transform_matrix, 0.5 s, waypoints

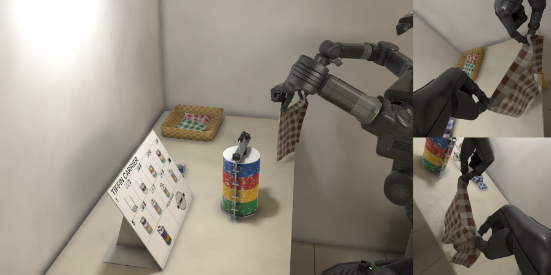R 466 -98 272, 3 5 -100, 59 80 6, 0, tips 16 41 123, 19 55 124, 7 45 62, -10 43 56, -22 41 51. L 470 77 272, 8 -5 -100, -87 48 -9, 0, tips 9 -41 124, 18 -48 125, 6 -45 63, -10 -43 56, -22 -42 51. Base. Camera -273 1585 954, 54 -72 -44, -80 -60 0
right matrix: -0.805 0.593 0.031 0.466 0.593 0.803 0.050 -0.098 0.005 0.058 -0.998 0.272; gripper: 0.000; thumb: 0.016 0.041 0.123; index: 0.019 0.055 0.124; middle: 0.007 0.045 0.062; ring: -0.010 0.043 0.056; little: -0.022 0.041 0.051
left matrix: -0.481 -0.873 0.079 0.470 -0.877 0.478 -0.045 0.077 0.002 -0.091 -0.996 0.272; gripper: 0.000; thumb: 0.009 -0.041 0.124; index: 0.018 -0.048 0.125; middle: 0.006 -0.045 0.063; ring: -0.010 -0.043 0.056; little: -0.022 -0.042 0.051
base: 0.000 0.000 0.000

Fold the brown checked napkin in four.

right matrix: -0.807 0.590 0.031 0.467 0.591 0.805 0.048 -0.099 0.003 0.057 -0.998 0.272; thumb: 0.017 0.056 0.116; index: 0.020 0.039 0.117
left matrix: -0.482 -0.873 0.079 0.469 -0.876 0.480 -0.044 0.077 0.000 -0.090 -0.996 0.271; thumb: 0.017 -0.062 0.114; index: 0.021 -0.027 0.114; ring: -0.011 -0.043 0.056; little: -0.021 -0.041 0.052
